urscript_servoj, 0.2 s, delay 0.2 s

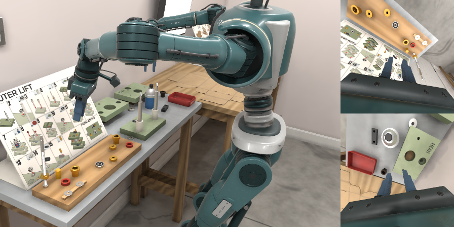R joints 83 61 -97 80 -91 77 -95, 500 -410 138, 0 0 -100, 91 42 0, 30. L joints 112 55 -124 107 -93 65 -118, 484 287 200, 20 3 -98, -19 98 0, 24. Torso joints 445. Base. Camera -30 1163 687, 23 -88 -43, -96 -28 7
servoj([1.4503, 1.0572, -1.6849, 1.3954, -1.5957, 1.3475, -1.6632]) # right
rq_move(186) # right
servoj([1.9504, 0.9592, -2.1649, 1.8601, -1.6257, 1.1379, -2.0675]) # left
rq_move(199) # left
set_torso([0.445])
set_base([0.000, 0.000, 0.0000])

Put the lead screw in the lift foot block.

servoj([1.4483, 1.0556, -1.6857, 1.3939, -1.5964, 1.3455, -1.6630]) # right
servoj([1.9211, 0.9359, -2.1381, 1.4393, -1.3633, 1.2794, -2.3968]) # left
set_torso([0.446])
